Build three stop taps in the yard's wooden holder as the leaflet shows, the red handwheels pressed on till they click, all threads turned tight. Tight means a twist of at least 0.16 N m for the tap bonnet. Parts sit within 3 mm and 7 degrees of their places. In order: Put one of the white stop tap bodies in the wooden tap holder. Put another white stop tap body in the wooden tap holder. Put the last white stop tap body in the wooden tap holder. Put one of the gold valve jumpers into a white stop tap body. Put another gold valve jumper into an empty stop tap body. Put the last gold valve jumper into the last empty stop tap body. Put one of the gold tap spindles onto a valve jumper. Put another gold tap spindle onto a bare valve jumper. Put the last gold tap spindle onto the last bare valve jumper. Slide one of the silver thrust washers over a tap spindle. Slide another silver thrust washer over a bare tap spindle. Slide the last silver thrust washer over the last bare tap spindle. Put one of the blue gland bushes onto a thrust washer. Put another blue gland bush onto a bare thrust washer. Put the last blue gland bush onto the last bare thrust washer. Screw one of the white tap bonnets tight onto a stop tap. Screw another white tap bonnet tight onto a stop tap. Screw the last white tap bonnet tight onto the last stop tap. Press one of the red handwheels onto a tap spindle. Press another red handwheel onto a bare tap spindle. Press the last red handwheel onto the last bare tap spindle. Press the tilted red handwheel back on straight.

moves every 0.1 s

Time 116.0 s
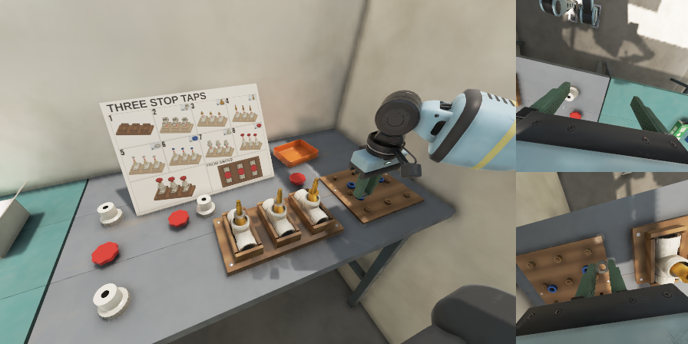C538 R565592344501600501407501463022e625542294 L419565252500600499407500462110e365530200

R456469499
R455469499
R455469499500499501500
R455470499
R458473499
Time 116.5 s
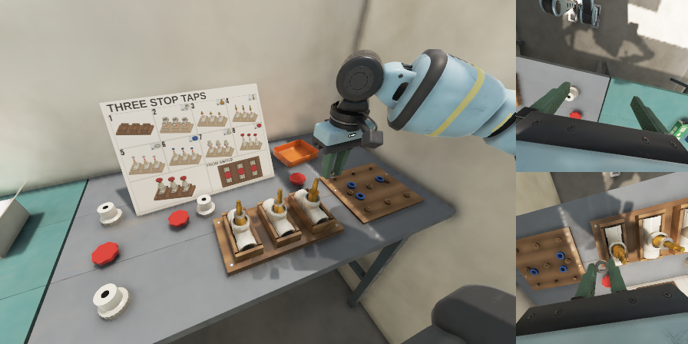C538 R541575344500600501407500463022e609536307 L419565252500600499407500462110e365529200

R467487500500499500500e474490514
R479502500e484495508
R490506500
hold
hold
hold
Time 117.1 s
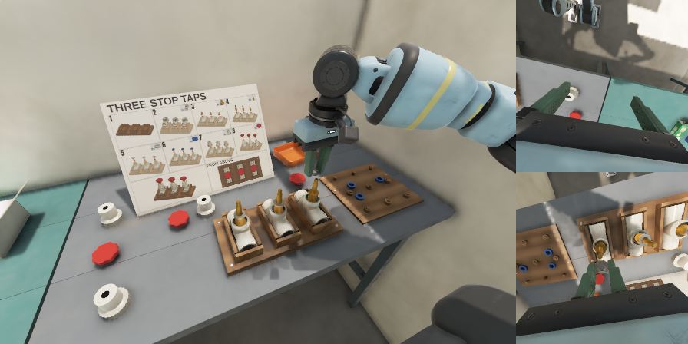C538 R533575344500600501408500462022e601534311 L419566252500600499407500462110e365530200

hold
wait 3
R503502494499500500500
R506504489
R505506491499500500500
R501509496
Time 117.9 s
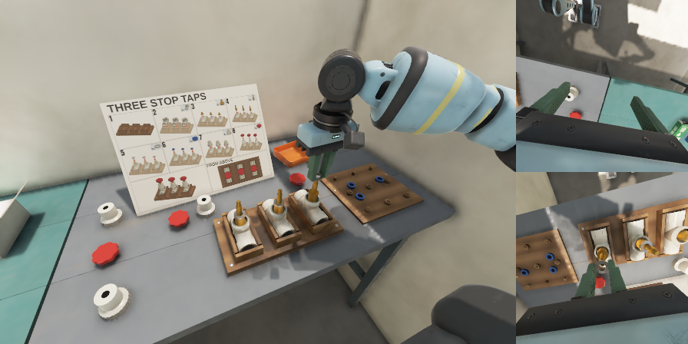C538 R535576340500600500408500462022e603535310 L419566252500600499407500462110e365530200

R499511500
R500512500
R500515500
R500518500
R500517500
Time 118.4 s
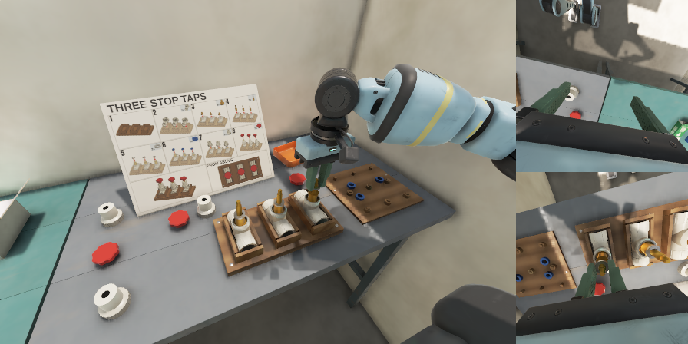C538 R535584340500600499408500462022e604538310 L419566252500600499407500462110e365530200

R500513500
R500507500
R500502500
hold
hold
R500501500500500500515
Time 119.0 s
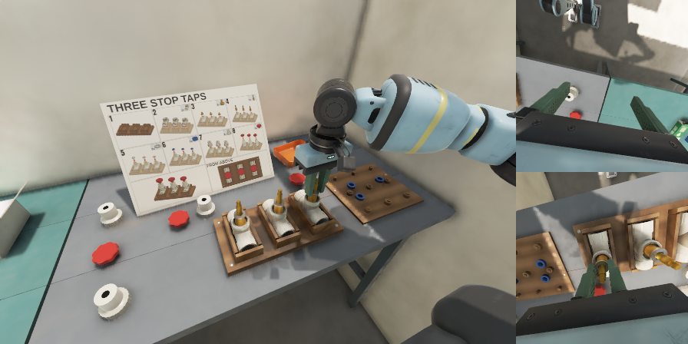C538 R535587340500600499408500462022e604540310 L419566252500600499407500462110e365530200

hold
hold
hold
R500493500
R500480500
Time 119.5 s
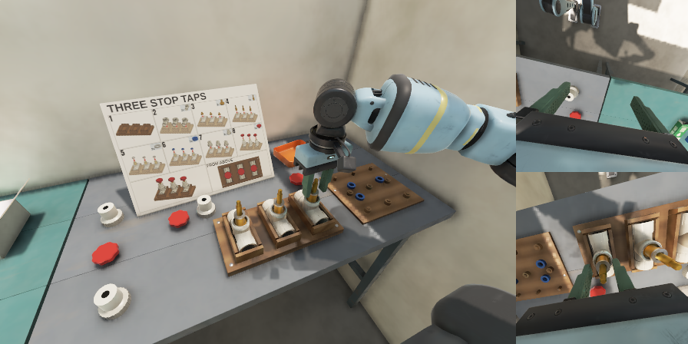C538 R535587340500600499408500462037e604539310 L419566252500600499407500462110e365530200

R500468501e498485500 Le500500500
R501462501e496482500
R509466505500497500505
R522479512500492500500
R533496519500489500500
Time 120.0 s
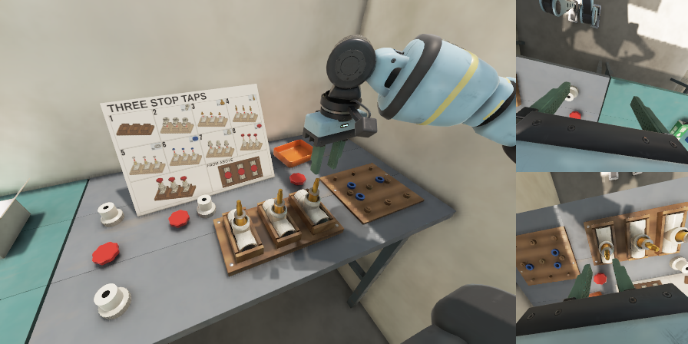C538 R539570343500600500410500457037e605533309 L419566252500600499407500462110e366530200

R539511522500488500500
R540520522500487500500
R540522523500486499500
R540522523500486499500e515507490
R540522523500486500500e514505490
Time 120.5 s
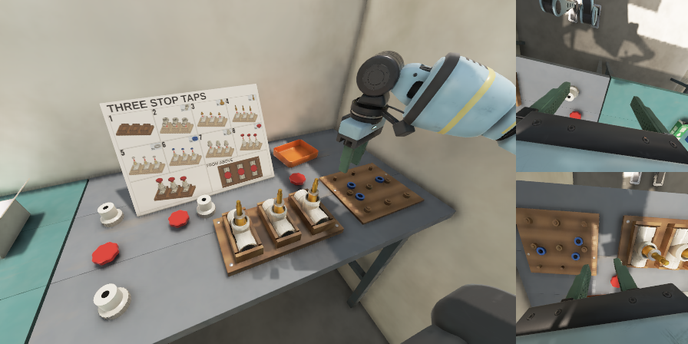C538 R560580355500600499423499436042e614538303 L419566252500600499407500462110e365530200

R541522523501486500500
R541522522501486500500
R540522522501487500500
R540522523500487499500
R540522523500486499500
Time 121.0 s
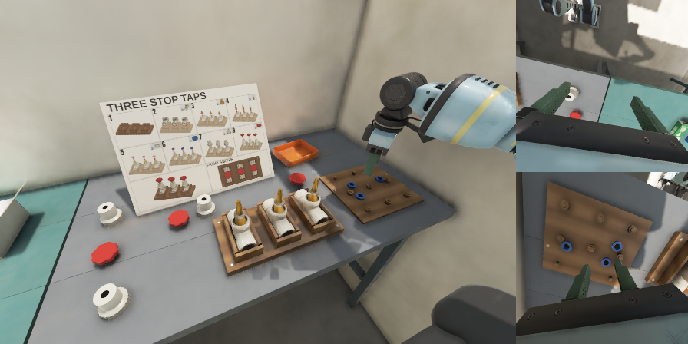C538 R583591367500600499442499419042e618542300 L419565252500600499407500462110e365529200

R539522523501486500500
R535520520501488500500e497503503
R527515515501491499500
R517508510501494499500
R507503504500497500500
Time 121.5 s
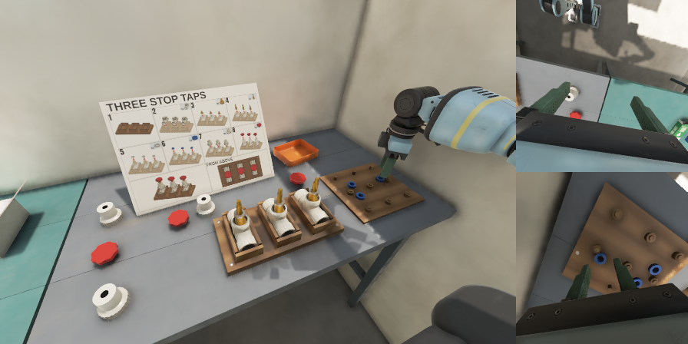C538 R599600376500600500458500409042e617544301 L419565252500600499407500462110e365529200

R501501501
hold
hold
hold
R500510499501500500500
R499520499
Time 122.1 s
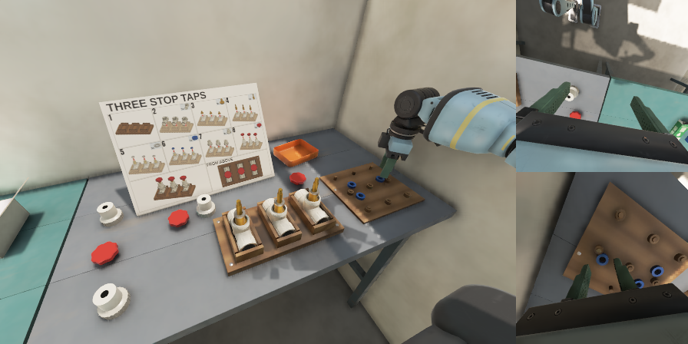C538 R599602376500600500459500409042e617545301 L419565252500600499407500462110e366529200

R500520500
R499513500
R500506500
hold
hold
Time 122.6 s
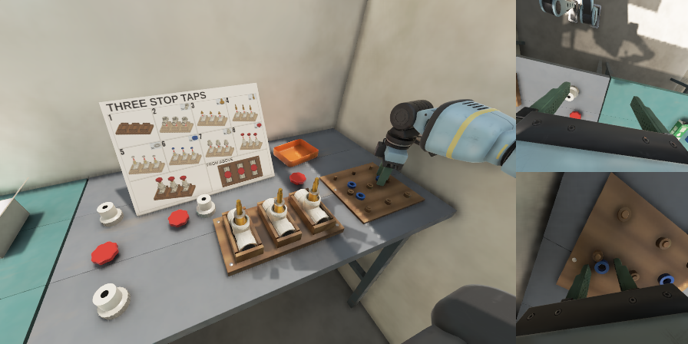C538 R599608376500600500459500409042e617547301 L419565252500600499407500462110e366529200

R500500500500500500460
R500500500500500500460
R500500500500500500460
hold
hold
hold
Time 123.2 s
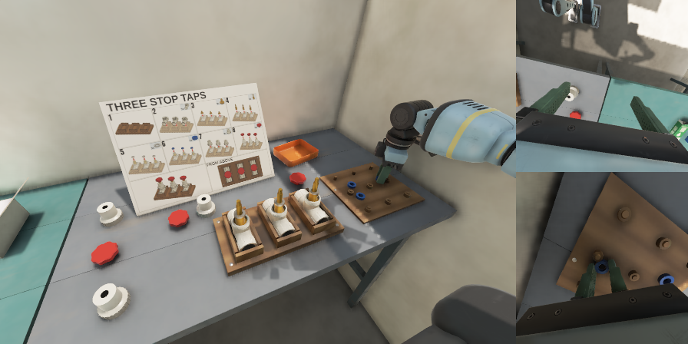C538 R599608376500600500459500409023e617547301 L419565252500600499407500462110e365529200

R500486500
R500471500
R499461499
R498459499
R493458497500501500500e499484501
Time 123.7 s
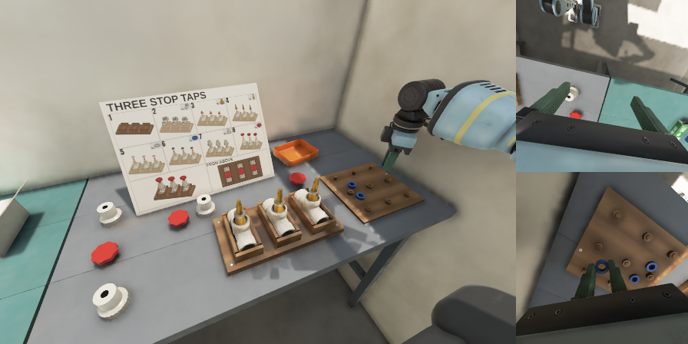C538 R599593376500600501459501409023e617543301 L419565252500600499407500462110e365529200

R486461493500503500500
R474466488500505500500
R464474483499507500500
R456484480499509500500
R452492479499510500500
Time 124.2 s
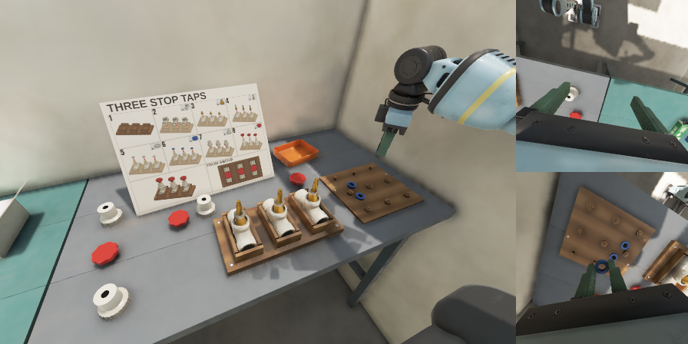C538 R584577369500600501449501414023e617538301 L419565252500600499407500462110e365530200

R451495478499510500500e493496505
R452496478500509501500e491495507
R451496478500509501500e488496508
R451497478499510500500e484497510
R451495478499510500500e481495512
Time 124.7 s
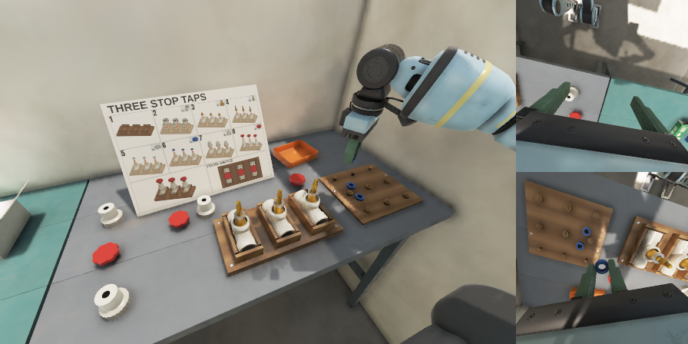C538 R560576358501600501436501423023e611537306 L419566252500600499407500462110e365530200

R451495477500510501500e479495513
R452496477500509501500e478493512
R451496478500509501500
R451496478499510500500
R451496478499510500500
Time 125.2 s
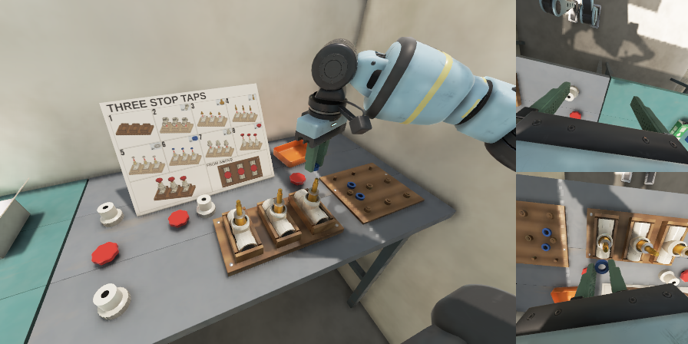C538 R530573345501600500422500437023e597533313 L419565252500600499407500462110e365530200

R452496478500510500500
R452496478500510501500e466492510
R452495478500509501500e462491509
R451495478500509501500e461491507
R452497478500510500500
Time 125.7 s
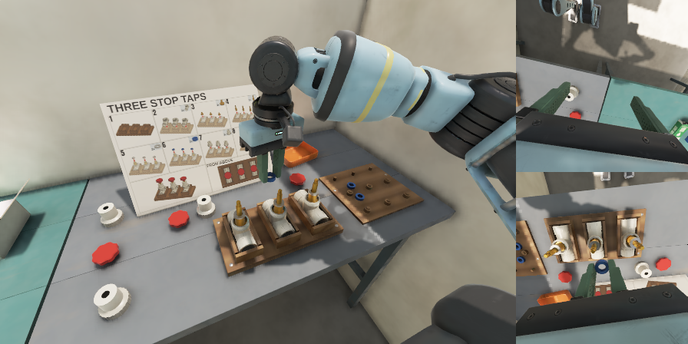C538 R504570333500600500412500452023e577529318 L419566252500600499407500462110e365530200

R454499479500509500500
R466506485500506501500
R481515491500504501500
R493512497
hold
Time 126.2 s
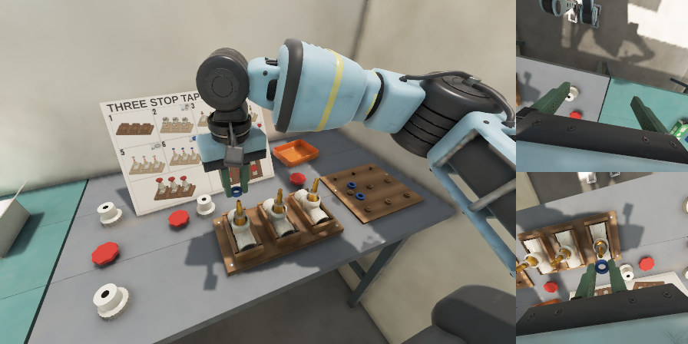C538 R489574326500600500407500462023e564530319 L419565252500600499407500462110e365530200

R500500500
hold
R501500499
R503500494
R505501488
R504504490
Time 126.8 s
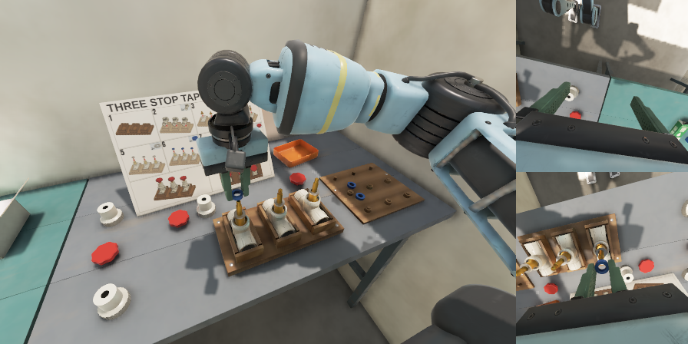C538 R490574324500600500408500462023e565530319 L419565252500600499407500462110e365530200

R502508497
R500511500e502501500
R500512500e502501500
R500513500e501506501 Le500501501
R500515500
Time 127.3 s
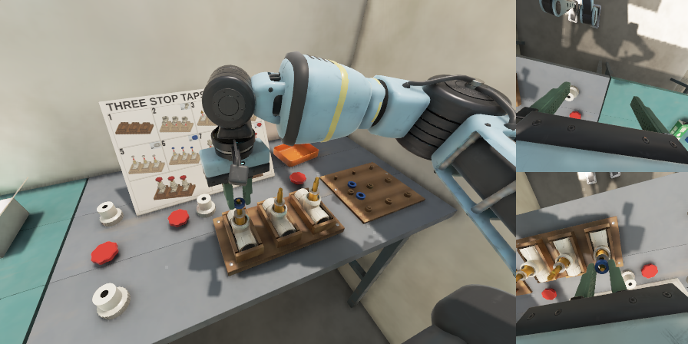C538 R490579323500600500408500462023e566531320 L419565252500600499407500462110e365530200

R499515500
R500514500
R500507500
hold
R500500500
hold
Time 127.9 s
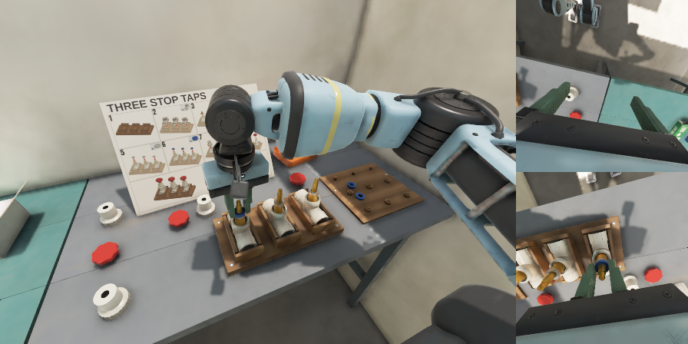C538 R490585323500600500408500462023e566535320 L419565252500600499407500462110e365530200

R500500500500500500514
hold
hold
hold
R500498500
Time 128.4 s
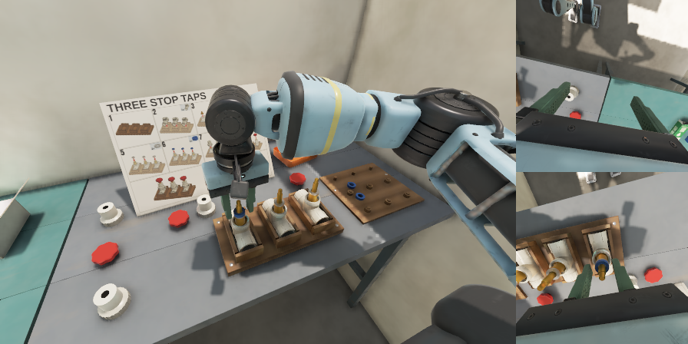C538 R490585323500600500408500462037e566535320 L419565252500600499407500462110e365530200

R500486500
R500473500
R501463501
R505461503e502479496
R515466508500502500500
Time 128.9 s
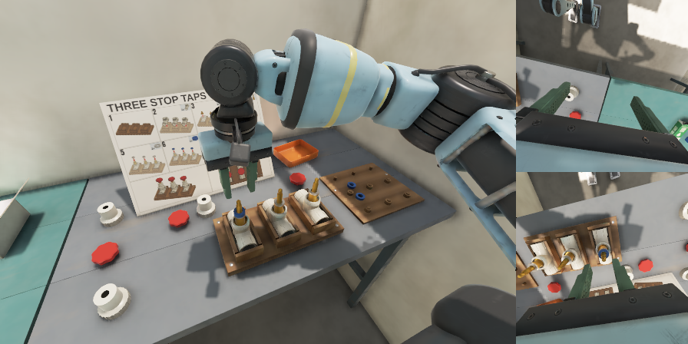C538 R492569324500600500407500462037e566528319 L419565252500600499407500462110e365530200

R527475515500503500505
R537491521500504500500
R543505524500504500500
R545514525500504500500e540510494
R544516525500504500500e536511493
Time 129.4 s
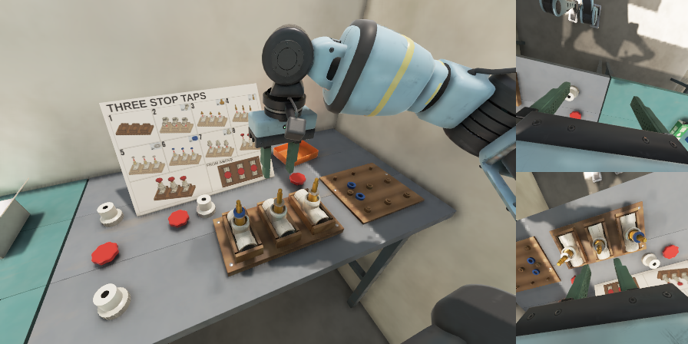C538 R513568335499600500405499469042e583528317 L419565252500600499407500462110e365530200

R544517524500505499500e535510491
R544517524500505499500
R544515525500504500500
R544516525500504500500
R544516525500504500500
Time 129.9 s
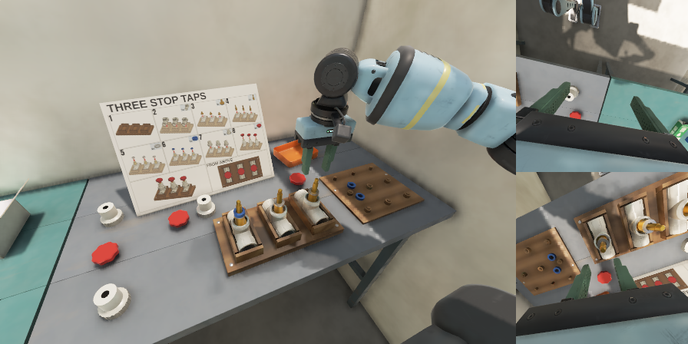C538 R537577349500600500403500477042e601535311 L419566252500600499407500462110e365530200

R544516525500504500500
R544516525501505499500e520504490
R544516524501505499500
R544515524500504500500
R544517524500504500500
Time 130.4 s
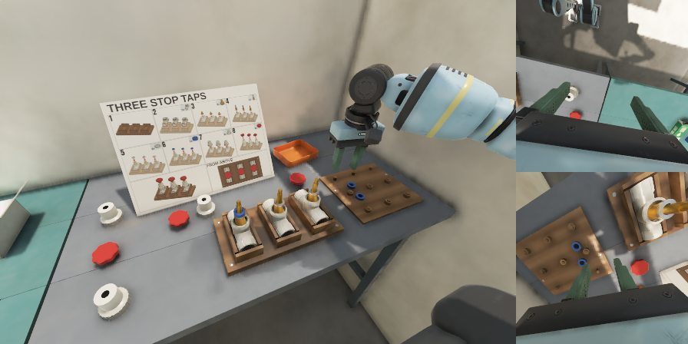C538 R561586362500600499401500485042e611539306 L419566252500600499407500462110e365530200

R540523523500504500500
R534529519501504500500
R522531512
R510527505
R502516502500500499500
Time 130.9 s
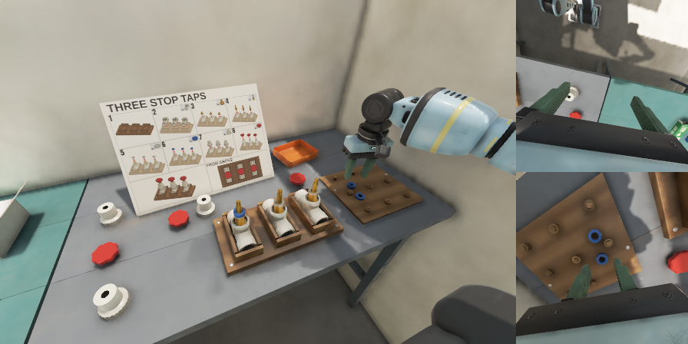C538 R574600368500600500401500489042e614544304 L419566252500600499407500462110e365530200

hold
hold
hold
hold
R500507500
R500514500e500501500
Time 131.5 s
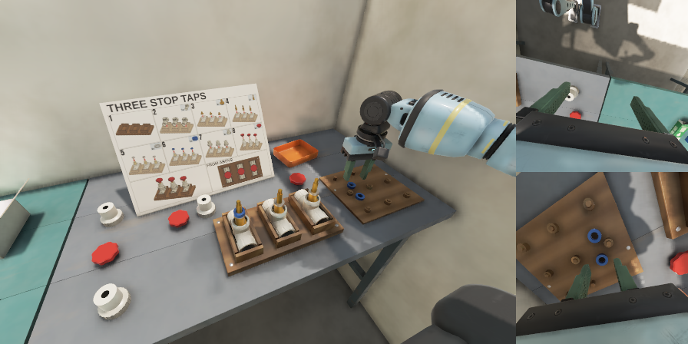C538 R574601369500600500401500489042e614545304 L419566252500600499407500462110e365530200

R500517500500500501500
R500514501
R500511500
R500507500
hold
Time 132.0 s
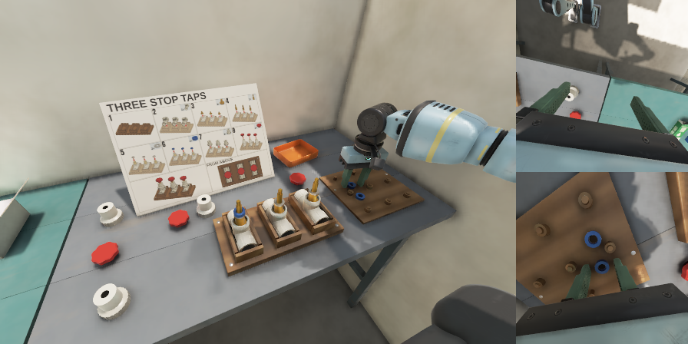C538 R574608369500600500401500489042e614546304 L419565252500600499407500462110e365530200

hold
R499500500500500500460
R500500500500500500460
R500500500500500500466
hold
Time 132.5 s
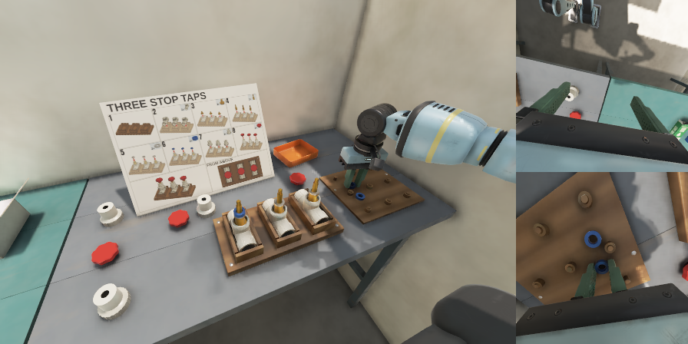C538 R574608369500600500401500489022e614546304 L419565252500600499407500462110e365530200

hold
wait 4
R499486499
R497471498
R492462496500499500500
R485461492500498499500
